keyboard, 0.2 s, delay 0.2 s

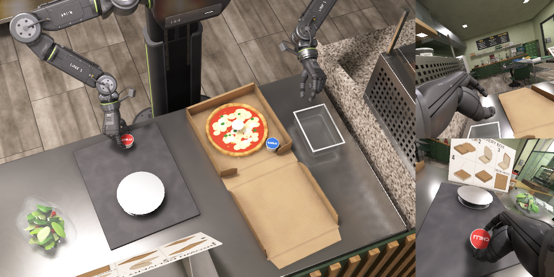R -236 1687 1036, 36 93 -8, -19 -1 -98, 24, tips 12 14 104, 13 65 105, 5 38 53, -8 36 47, -18 35 43. L 343 1517 1098, -19 75 -64, -53 47 70, 14, tips 13 -21 105, 13 -58 106, 5 -37 62, -8 -34 55, -18 -33 50. Base. Camera 1736, 2 85 53, 100 -2 0

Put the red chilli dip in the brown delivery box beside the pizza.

R> d42 r8 s7 e3 x15
